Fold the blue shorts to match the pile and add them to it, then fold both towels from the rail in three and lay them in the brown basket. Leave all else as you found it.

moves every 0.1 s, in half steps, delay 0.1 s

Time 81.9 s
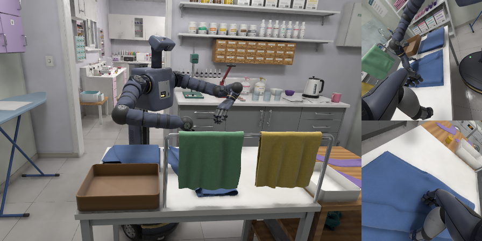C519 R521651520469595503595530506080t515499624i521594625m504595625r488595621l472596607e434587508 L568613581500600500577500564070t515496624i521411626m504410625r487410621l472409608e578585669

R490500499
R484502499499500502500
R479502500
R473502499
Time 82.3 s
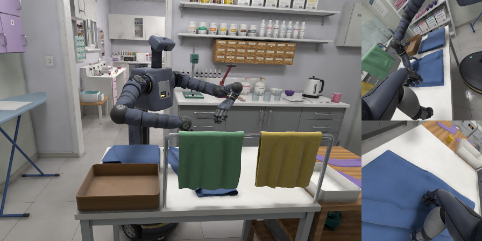C519 R518651520469595503595531506080t515499624i521594625m504595625r488595621l472596607e433587508 L568613581500600500576500565070t515496624i521411626m504410625r487410621l472409608e578585669

R471500498
R468500497
R468500497
R470500497
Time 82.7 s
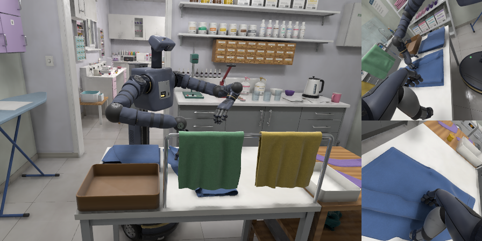C519 R512652519469595503595531506080t515499624i521594625m504595625r488595621l472596607e427585508 L568613581500600500576500565070t515496624i521411626m504410625r487410621l472409608e578585669

R470498497
R468498497
R468500497
R470500497
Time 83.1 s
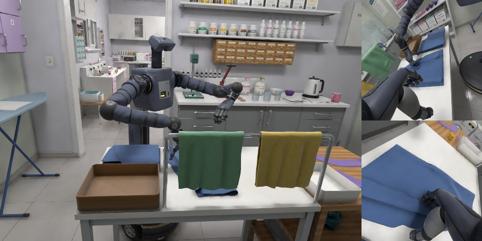C519 R505651519469595503595531506080t515499624i521594625m504595625r488595621l472596607e420583509 L568613581500600500576500565070t515496624i521411626m504410625r487410621l472409608e578585669

R470498497
R468498497
R468498497
R468498495
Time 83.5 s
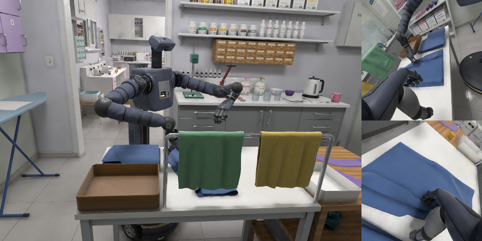C519 R498651518469595503595531506080t515499624i521594625m504595625r488595621l472596607e414580510 L568613581500600500576500565070t515496624i521411626m504410625r487410621l472409608e578585669

R470498496
R470496496
R468496495
R468494495
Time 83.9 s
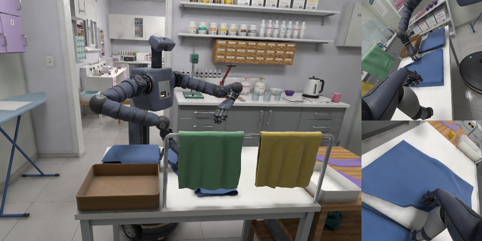C519 R491650517469595503595531506080t515499624i521594625m504595625r488595621l472596607e408576512 L568613581500600500576500565070t515496624i521411626m504410625r487410621l472409608e578585669

R470492496
R471488494
R473486494
R476484495
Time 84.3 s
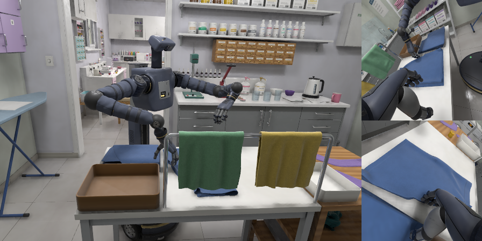C519 R484648516469595503595531506080t515499624i521594625m504595625r488595621l472596607e402572514 L568613581500600500576500565070t515496624i521411626m504410625r487410621l472409608e578585669

R478482496
R482480497
R486480498
R490484497
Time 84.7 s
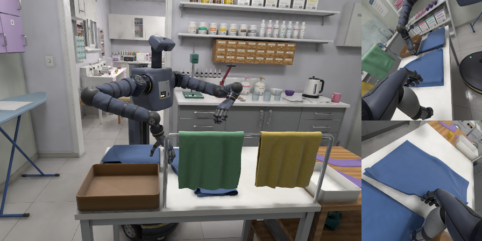C519 R480644515469595503595531506080t515499624i521594625m504595625r488595621l472596607e397568516 L568613581500600500576500565070t515496624i521411626m504410625r487410621l472409608e578585669

R494490498
R496494499
hold
hold
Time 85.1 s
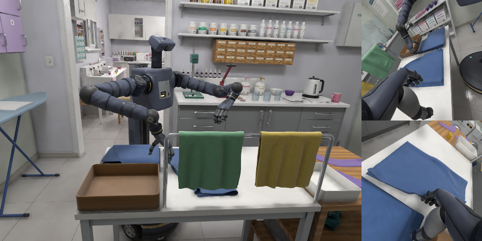C519 R479642515469595503595531506080t515499624i521594625m504595625r488595621l472596607e395567517 L568613581500600500576500565070t515496624i521411626m504410625r487410621l472409608e578585669

hold
R502494499500504500500t500507500i500495500m500494500r500494500l500496502 L498500493500496500500t500497500i500501500m500501500r500503500l500502501
R504486499499510498500 L497500482500492500500t500490500i500504500m500502500
R506478500497514495500i500495500r500494500 L496502470502488501500t500496500i500501500m500501500r500502500
R508474502498518493500i500499500m500499500r500497500l500497501 L495502461501482502500t500491500i500505500m500503500
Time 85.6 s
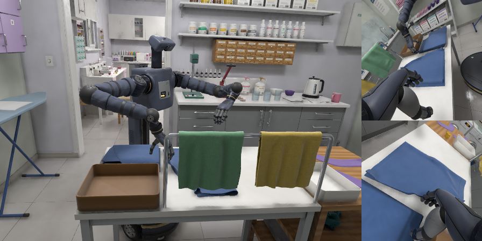C519 R479641515469595504595531502071t515504624i521591625m504590625r488591621l472593608e395566517 L568613579500600500574500567066t515493624i521412626m504411625r487412621l472410609e578585668

R510470501496520491500t500507500i500497500m500498500 L492504454501478502500t500504500i500500499m500501500
R512466501496524491500t500501500 L491504452501478502500i500500499m500501500
R514466502496524491500 L489504451501476502500i500498500
R514470502495524490500 L491506452501476502500
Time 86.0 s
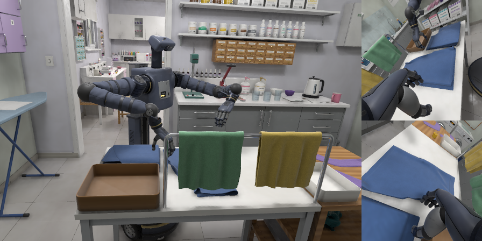C519 R482635515476597506596524487063t515510624i521587625m504588625r488588621l472590609e392564519 L566614570497600502563500577062t515491624i521414625m504413625r487413621l472410609e577584661

R512474501495524490500 L491506454501476502500
R512478501496524491500 L490504455501476502500
R514482502496524493500 L489506457501476502500
R514486502496526493500 L488508457501478502500
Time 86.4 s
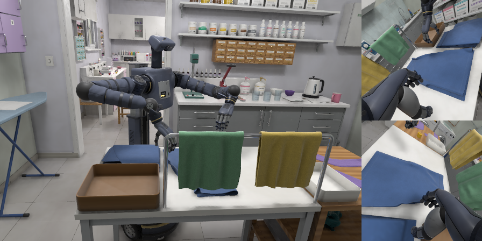C519 R485629515484599506593517468065t515507624i521587625m504587625r488588621l472590609e391562520 L564615559495600503548500588065t515493624i521413625m504413625r487413621l472410609e574584654

R516488503498526493500 L489508459501480502500e491490472
R515490504500526494500 L489506459499482502500
R515490504500524494500 L488508461499482502500
R515492504498524493500 L488508463499482502500
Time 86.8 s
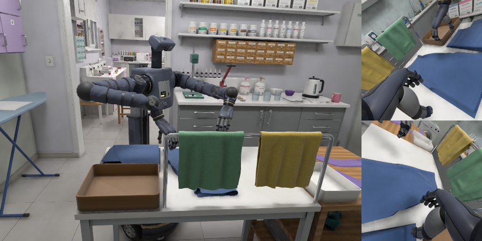C519 R488626516491599507586511450065t515507624i521587625m504587625r488588621l472590609e392563519 L561616550492600503534500594065t515493624i521413625m504413625r487413621l472410609e572583648

R515492504498526493500 L488510463499482502500
R515492506500526494500 L486510463499482502500
R517492507500526494500 L487510465499482502500
R517494507500526494500 L487510465499482502500
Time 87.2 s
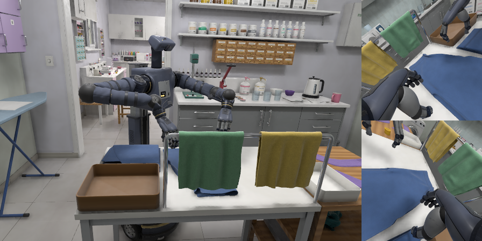C519 R492624517497600507575507434065t515507624i521587625m504587625r488588621l472590609e395565517 L559619542490599502520500598065t515493624i521413625m504413625r487413621l472410609e569583642

R517496507498526493500 L487512467499482502500
R516496509497524495500 L484512468499482502500
R516498509499522496500 L485510473501484502500
R515498506499520496500 L488508476501486502500
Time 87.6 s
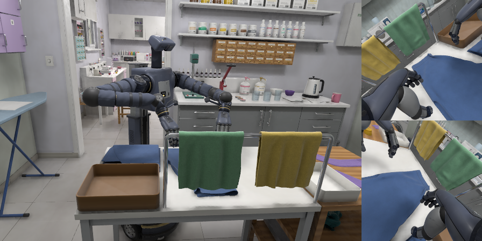C519 R496623518504600506561502421065t515507624i521587625m504587625r488588621l472590609e400569514 L555621534488599501507500600065t515493624i521413625m504413625r487413621l472410609e565583637

R511500505499516496500 L493506481499490502500
R507500504499510498500 L493506490498492501500
R503500503500506500500 L497504497
hold
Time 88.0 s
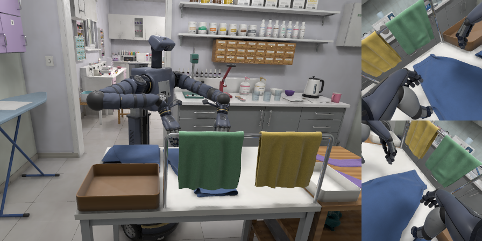C519 R499623519507600505551500414065t515507624i521587625m504587625r488588621l472590609e405572512 L553623530486599500498500600065t515493624i521413625m504413625r487413621l472410609e563584634

hold
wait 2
R502500501 L501500502 B500500499
B500500498
R503500503500498500500 B500500497
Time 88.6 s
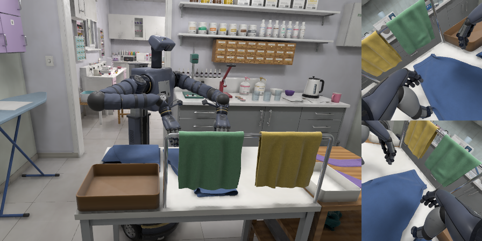C519 R499623519507600505550500413065t515507624i521587625m504587625r488588621l472590609e406573512 L553623530486599499498501600065t515493624i521413625m504413625r487413621l472410609e563584634

L501500502 B500500496
R504500501 L503500503500498500500 B500500495
R506498502e507494496 L507500506 B500500495
R507498504500498500500e509494496 L507500506 B500500494
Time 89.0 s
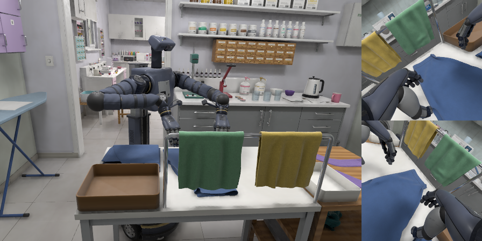C519 R498623519507600505550501413065t515507624i521587625m504587625r488588621l472590609e405573512 L552623529486599499498501600065t515493624i521413625m504413625r487413621l472410609e563584633

R511500505e512502495 L508500509500498500500 B500500493
R511502505500498500500e507510496 L510498509 B500500492
R512500503500496500500e509508496 L512498510502496499500 B500500491
R512500503 L512500510 B500500490
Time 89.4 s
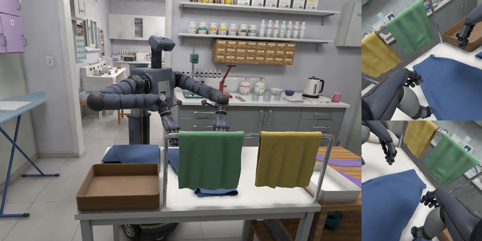C519 R498623519507600505549500413065t515507624i521587625m504587625r488588621l472590609e405573512 L552623529486599499499501600065t515493624i521413625m504413625r487413621l472410609e564584633

R515498506500496500500 L513502512500496500500 B500500489
R517498507500496500500 L516498515 B500500489
R519500507500496500500 L518500516500496500500 B500500488
R521500508500496500500 L518500516500496500500 B500500487
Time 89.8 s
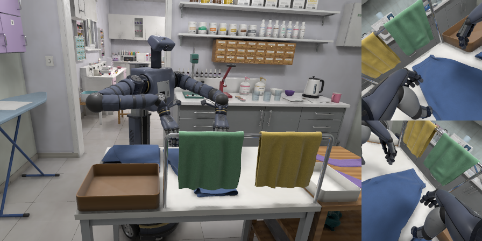C519 R497623518507600505549501413065t515507624i521587625m504587625r488588621l472590609e404575513 L551623528487599500499500600065t515493624i521413625m504413625r487413621l472410609e566584632

R521500508500496500500 L518500518500496500500e515496521 B500500486
R522500509500494500500 L522500519500494500500 B500500486
R524500509500494500500 L524500519500494500500 B500500485
R526500510500494500500 L523500521500494500500 B500500485
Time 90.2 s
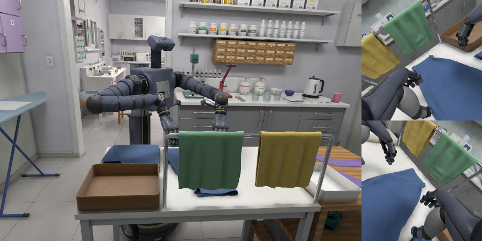C519 R496623518507600505549501413065t515507624i521587625m504587625r488588621l472590609e403577513 L551623528487599500500500600065t515493624i521413625m504413625r487413621l472410609e568584631

R526500510500494500500 L523498521500494500500 B500500484
R526500510498494499500 L525500522500494500500 B500500483
R528500510499494498500 L525500522500494500500 B500500482
R530500511501494498500 L526500524500494500500 B500500482
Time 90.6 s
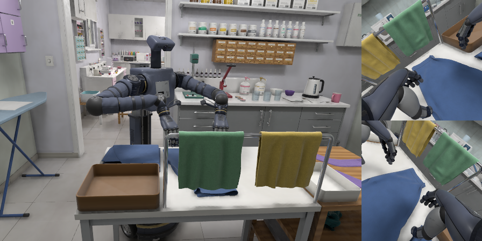C519 R496623518507600504548500412065t515507624i521587625m504587625r488588621l472590609e403580514 L550623527487599500500500600065t515493624i521413625m504413625r487413621l472410609e571585630

R530498511500492500500 L530500525500492500500 B500500481
R532498511500492500500 L530500525502492501500 B500500480
R533500514500492500500 L530500527502492501500 B500500480
R533500514500492500500 L531500528500492500500 B500500480
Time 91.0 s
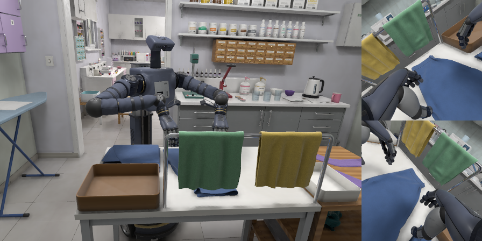C519 R495623518508600504548500412065t515507624i521587625m504587625r488588621l472590609e402582515 L550623527487599500500500600065t515493624i521413625m504413625r487413621l472410609e574585629

R534500512500492500500 L531498528500492500500e520494533 B500500479
R536500512500492500500 L531498528500492500500 B500500478
R538500513500492500500 L533500528500492500500 B500500478
R538500513500492500500 L535502531500492500500 B500500478
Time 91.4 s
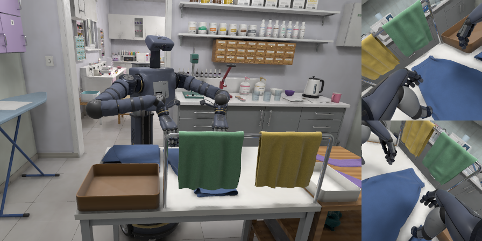C519 R495623518507600505548500412065t515507624i521587625m504587625r488588621l472590609e401584517 L550623527487599500500500600065t515493624i521413625m504413625r487413621l472410609e577585628

R540500514500492500500e536504492 L537500531500492500500 B500500477
R539498516500490500500e536500492 L537500531500492500500 B500500476
R539498516500490500500 L537500531500492500500 B500500476
R540500514501492498500 L538500534500490500500 B500500476
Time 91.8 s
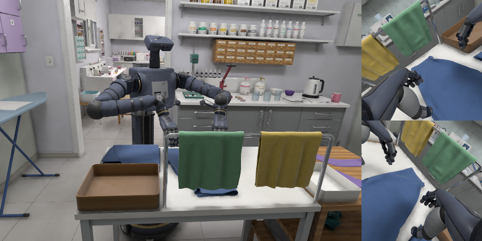C519 R495623518507600505548501412065t515507624i521587625m504587625r488588621l472590609e401585519 L549623527487599500501500600065t515493624i521413625m504413625r487413621l472410609e580585627

R544500515501490498500 L540498534502490501500 B500500476
R543500517498490499500 L538498534502490501500 B500500476
R543500517498490499500 L538500534500490500500 B500500476
R542500514500490500500 L540502534500490500500 B500500475
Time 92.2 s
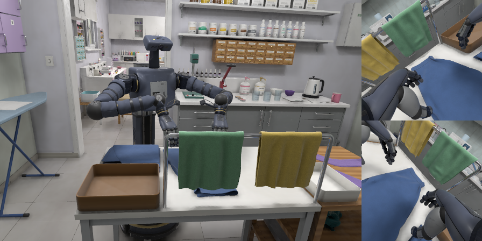C519 R495623518507600504548500412065t515507624i521587625m504587625r488588621l472590609e400587521 L549623527487599500501500600065t515493624i521413625m504413625r487413621l472410609e583585626

R541500516500490500500 L540500534500490500500e519492541 B500500475
R543500517500490500500 L540498534500490500500e519490541 B500500475
R545500517500490500500 L540498534500490500500e517496542 B500500475
R544498515500490500500 L540500534502490501500e516494540 B500500475
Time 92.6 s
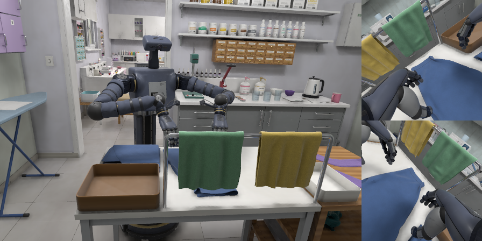C519 R495623518507600504548500412065t515507624i521587625m504587625r488588621l472590609e400588524 L549623527487599500501500600065t515493624i521413625m504413625r487413621l472410609e586584625

R544498515501490498500 L540500534500490500500 B500500475
R543500517501490498500 L540500534500490500500 B500500475
R543500517500490500500e539496495 L541500537500490500500 B500500475
R546500515500490500500 L541500537500490500500 B500500475
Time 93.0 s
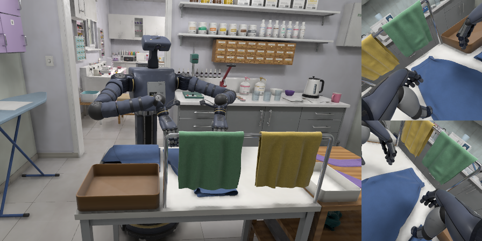C519 R495623518508600505548501412065t515507624i521587625m504587625r488588621l472590609e400589527 L549623526486599500501500600065t515493624i521413625m504413625r487413621l472410609e588583625

R545500517500490500500 L540500534502490501500 B500500475
R543498517500490500500 L540500534502490501500 B500500475
R542498514498490499500 L540500534500490500500 B500500476
R544500515498490499500 L540500534500490500500 B500500476
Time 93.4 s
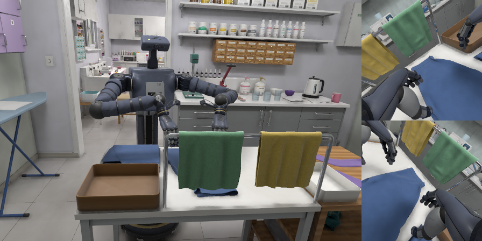C519 R495623518507600505548501412065t515507624i521587625m504587625r488588621l472590609e400588530 L549623527486599500500500600065t515493624i521413625m504413625r487413621l472410609e590582624

R543500517500490500500 L540500534500492500500 B500500476
R543500517501490498500 L540500534500492500500 B500500476
R541500516501490498500 L538500534500490500500 B500500476
R541500516500492500500e536494498 L536500533500490500500 B500500477
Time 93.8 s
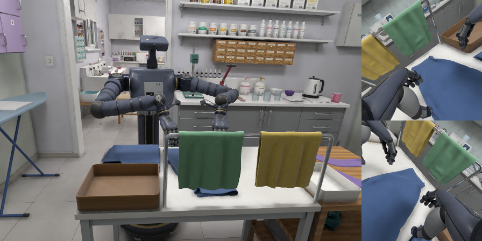C519 R495623518507600505548500412065t515507624i521587625m504587625r488588621l472590609e400589533 L550623527486599500501500600065t515493624i521413625m504413625r487413621l472410609e592581624

R542500514500492500500 L538500534500490500500 B500500477
R542500514500490500500 L538500534502490501500 B500500477
R539498516500490500500 L536500533502490501500 B500500478
R540498514500492500500 L537500531500492500500 B500500479
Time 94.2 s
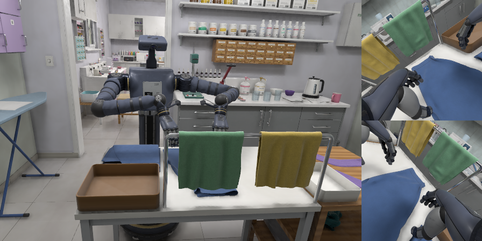C519 R496623518507600505548501412065t515507624i521587625m504587625r488588621l472590609e400588537 L550623527486599500500500600065t515493624i521413625m504413625r487413621l472410609e593578624

R540500514498492499500 L537500531500492500500 B500500479
R537500515498490499500 L535500531500492500500 B500500479
R535500514501492498500 L533498530500492500500 B500500480
R536500512501492498500 L533498528501492498500 B500500480
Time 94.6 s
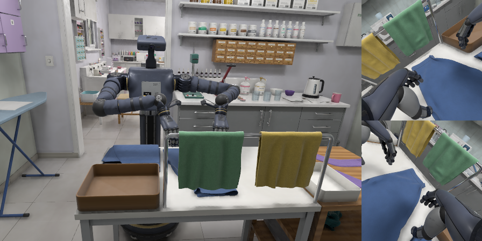C519 R496623518507600504548500413065t515507624i521587625m504587625r488588621l472590609e400588540 L551623528486599500500500600065t515493624i521413625m504413625r487413621l472410609e593574625

R536500512500492500500 L533500528501492498500 B500500481
R533498514500492500500 L531500528500492500500 B500500482
R533498514500492500500e525492499 L531500528500492500500 B500500482
R532500511500492500500e525492499 L530500527500492500500 B500500482
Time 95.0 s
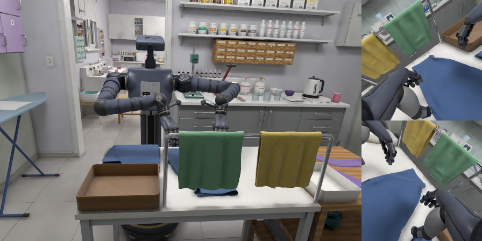C519 R497623518507600505549501413065t515507624i521587625m504587625r488588621l472590609e401588543 L551623528487599500500500600065t515493624i521413625m504413625r487413621l472410609e593570625

R530500511500492500500e525498501 L526500524500492500500 B500500483
R530500511500494500500e525498501 L526500524502492501500 B500500485
R530500513500494500500 L526500524502494501500 B500500485
R528500512500494500500 L526500524500494500500 B500500486
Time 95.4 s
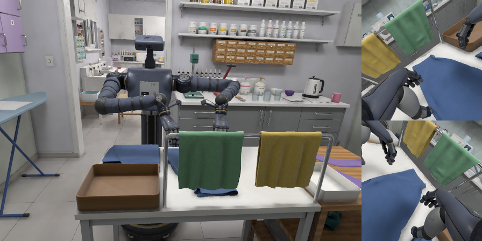C519 R497623519507600505549501413065t515507624i521587625m504587625r488588621l472590609e402587546 L551623528487599500499500600065t515493624i521413625m504413625r487413621l472410609e593567625

R526498510498494499500 L525500522500494500500 B500500486
R524500509498494499500 L521498521500494500500 B500500487
R522500509501494498500 L520500518500494500500 B500500488
R522500509501494498500 L522500519500494500500 B500500489
